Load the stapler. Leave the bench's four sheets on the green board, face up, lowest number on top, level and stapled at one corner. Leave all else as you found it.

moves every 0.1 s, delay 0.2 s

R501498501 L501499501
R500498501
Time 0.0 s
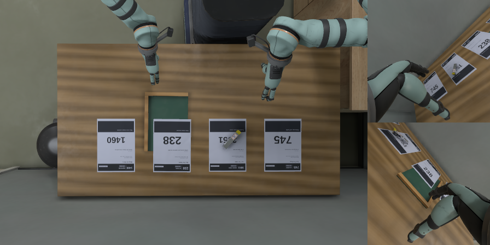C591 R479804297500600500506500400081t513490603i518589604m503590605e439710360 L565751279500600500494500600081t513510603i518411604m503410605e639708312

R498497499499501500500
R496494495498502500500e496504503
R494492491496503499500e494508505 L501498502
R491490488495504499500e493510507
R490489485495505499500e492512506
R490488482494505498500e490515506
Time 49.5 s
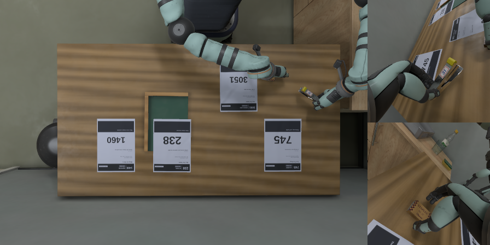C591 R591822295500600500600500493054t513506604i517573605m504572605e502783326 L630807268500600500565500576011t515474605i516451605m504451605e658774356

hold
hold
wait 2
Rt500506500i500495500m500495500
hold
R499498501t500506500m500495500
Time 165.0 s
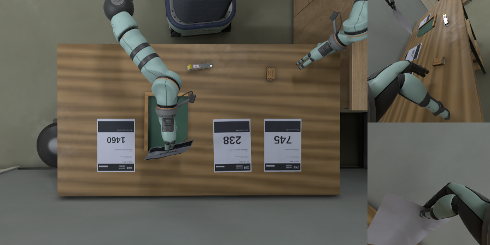C591 R494763229499583444498444417000t512532606i514542605m506537560e455753335 L621806309500600500576501565081t513510603i518412604m503411605e663775391

R500498503499510493500
R500498503499511493500
R499499502500511494500
R499499501500509494500
R499499502500505496500
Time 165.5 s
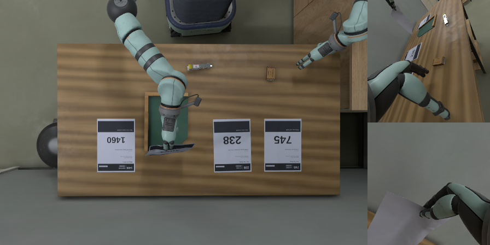C591 R494763229499583444478445419000t512532606i514542605m506537560e457753334 L621806309500600500576501565081t513510603i518412604m503411605e663775391

hold
R499498502
hold
hold
hold
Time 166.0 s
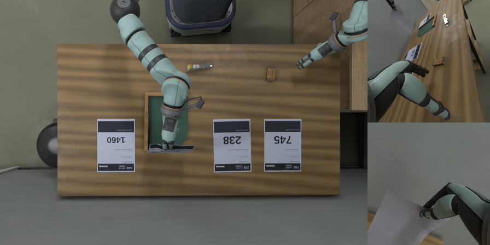C591 R494763229499583444471446421000t512532606i514542605m506537560e459753334 L621806309500600500576501565081t513510603i518412604m503411605e663775391

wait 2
R499499502
R499503502500498497500
R499508502500496494500
R499513504500496494500
R499517506500497495500
R499524510
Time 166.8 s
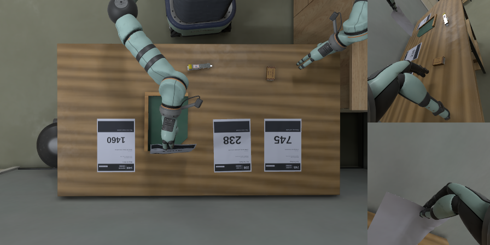C591 R495766229505583444471448420000t512532606i514542605m506537560e457754334 L621806309500600500576501565081t513510603i518412604m503411605e663775391

R500532515499499499500e484511503
R499534520
R499533524499500500500
R500533526498500500500
R500532528497500500500
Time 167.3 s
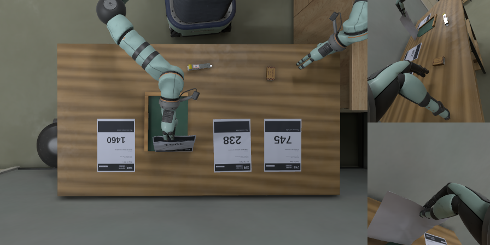C591 R495782237509582443471448420000t512532606i514542605m506537560e448759336 L621806309499600500576501565081t513510603i518412604m503411605e663775391

R500531529497500500500
R500531528497500500500
R500528525497500500500e491514504
R500525521496500500500e494513503
R500523519496500500500
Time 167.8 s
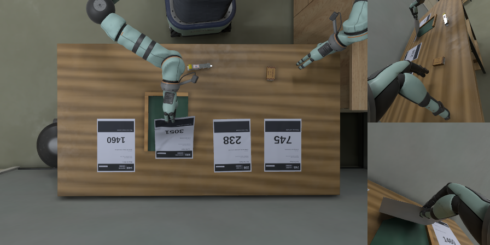C591 R495800251509578438471443423000t512532606i514542605m506537560e437769339 L621806309500600500576501565081t513510603i518412604m503411605e663775391

R500522518495500500500
R500520516495500500500
R500517514496500500500
R499510509
hold
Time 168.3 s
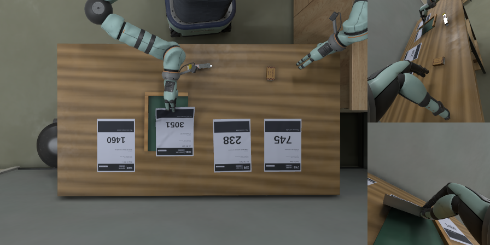C591 R495813260509572432471436428000t512532606i514542605m506537560e434777342 L621806309500600500576501565081t513510603i518412604m503411605e663775391

hold
R500498501
hold
hold
hold
R500498500
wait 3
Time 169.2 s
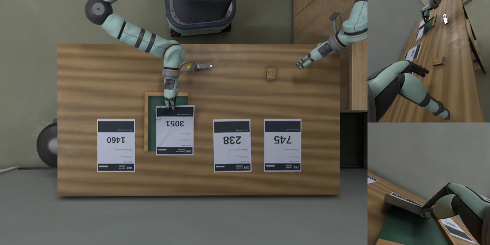C591 R495814262509572431471436429000t512532606i514542605m506537560e433779342 L621806309500600500576501565081t513510603i518412604m503411605e663775391

R499501503t501505498i500498499
R499502504t501497499i499506501m500500501
R499503504t501489499i498515501m500500502
R499502506t501487499i498522501e501500499
R500500513i499517499e499499500
R500496519501499502500i500508499e495498503
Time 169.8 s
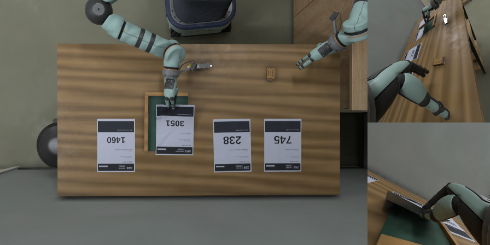C591 R495816262509572431471436429000t512529605i514546606m506537561e433780342 L621806309500600500576501565081t513510603i518412604m503411605e663775391

R499488517505495509500e494486504
R499482512509492515500e494474504
R499481508510491516500
R499483505509492514500
R499489502506495508500
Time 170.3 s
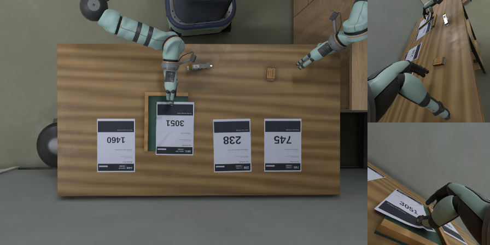C591 R495812270505577437484438423018t513518604i513561605m506537562e430774344 L621806309500600500576501565081t513510603i518412604m503411605e663775391

hold
hold
hold
R500502486500498500500
R500506469500496500500
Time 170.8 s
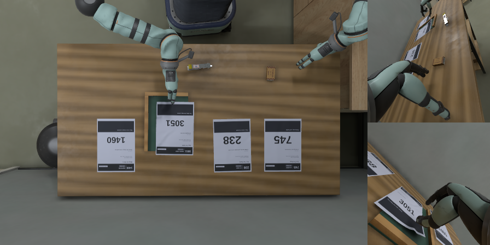C591 R495808271499583444498444417018t513518605i513561605m506537562e429767345 L621806309500600500576500565081t513510603i518412604m503411605e663775391

R499508457500495500500e516506488
R499509450500495500500e522506485
R500510449499494500500e525510484
R500511455499495499500e526513485
R499515471499497499500
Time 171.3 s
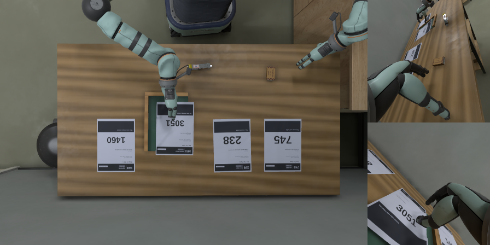C591 R495812253502583445504445417018t513518605i513561606m506537562e435769341 L621806309500600500576500565081t513510603i518412604m503411605e663775391

R499517488499498500500
R499515497
R499508500
hold
hold
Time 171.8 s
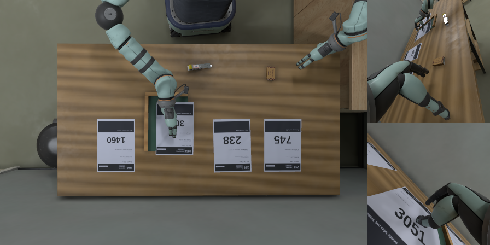C591 R495821239505583445508444417018t513518605i513561605m506537562e443776336 L621806309500600500576500565081t513510603i518412604m503411605e663775391

hold
hold
R499499501t500497501
R497498503
R494498506t500496501
R490498510
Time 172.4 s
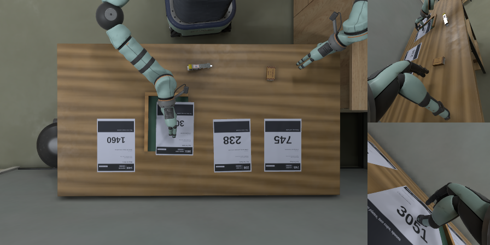C591 R495821239506583444508444417016t513520604i513561606m506537562e443777336 L621806309500600500576501565081t513510603i518412604m503411605e663775391

R488498512t499495500
R487499511
R488499510
R490499507
R491499503t498496500
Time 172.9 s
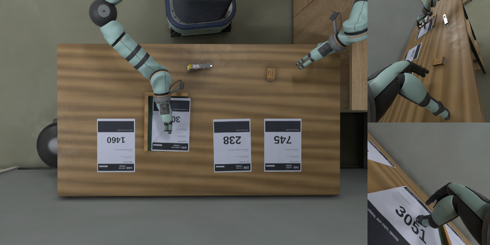C591 R491821244505583444508444418018t514519605i513561606m506537562e437776340 L621806309500600500576501565081t513510603i518412604m503411605e663775391

R494499502
R496498503
R496498503t498497500e501497499
R497497503 L497498500
R498494502 L488499495500501500500
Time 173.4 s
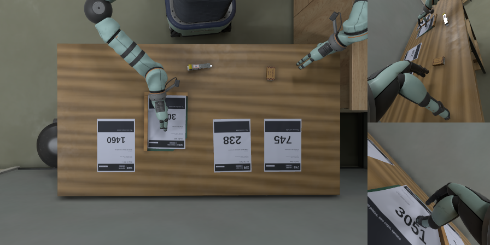C591 R487821245506583444508444418019t513517604i513561605m506537562e434775342 L621806309500600500576501565081t513510603i518412604m503411605e663775391

R500489503t500501501 L476500490500503500500
R506481507500499500500t501502500 L465500484500504500500
R513475513500498500500t501503500 L458500481500504500500
R525478523500496500500 L455500480499504500500
R536486533500493500500e502492499 L455500480499504500500
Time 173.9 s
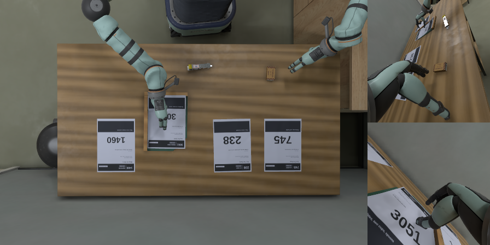C591 R487817247506583444509444418020t512516605i513561606m506537562e432772343 L612807304500600500579500562081t513510603i518412604m503411605e659778383

R541492537500492500500e505495497 L456500479499505500500
R542496538500492500500e509500494 L456500479499505500500
R542498537500492499500e511502493 L456500479499504500500
R542499537501492499500 L456501480499504500500
R542498537500492500500 L456501480499504500500
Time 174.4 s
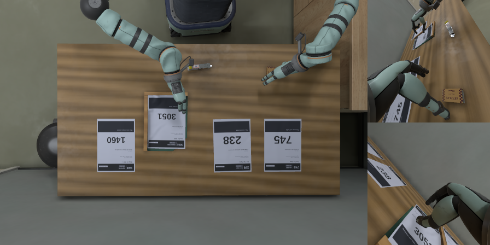C591 R506810264512583445518444419019t513518604i513561605m506537562e433768342 L588808292500600500584500555081t513510603i518412604m503411605e645782363

R543499538500492500500 L456501479499505501500
R542499537500492500500e522504488 L456501479499505501500
R541499536500492500500e524502488 L457501480499504500500
R535499531500493500500 L465500484499503500500
R527498524500495500500 L474499489499502500500
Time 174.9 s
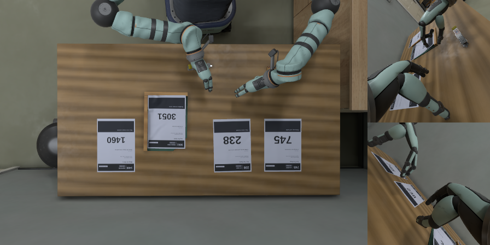C591 R530810284520583447530444423019t513518604i513561605m506537562e442770337 L563809280500600500588500547081t513510603i518412604m503411605e623782348

R515498514501497500500 L486499495
R505498505 L496499499
hold
hold
hold
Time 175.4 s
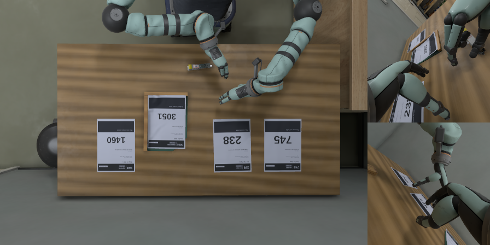C591 R542810294524583450536444425019t513518604i513561606m506537562e449772334 L551810274500600500590500544081t513510603i518412604m503411605e610781343

hold
L501498501500501500500
L502498501
hold
hold
hold
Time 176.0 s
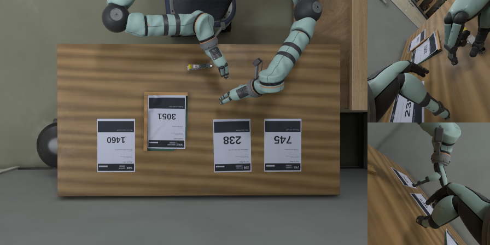C591 R542810294524583450536444425019t513518604i513561606m506537562e449772334 L552810274500600500590500543081t513510603i518412604m503411605e610781343

R489489499
R476481495499501500500
R468485483500504500500e478487511
R464492469500507500500e479491511
R463496462500508500500e485496509
R464498462500509500500e488498507
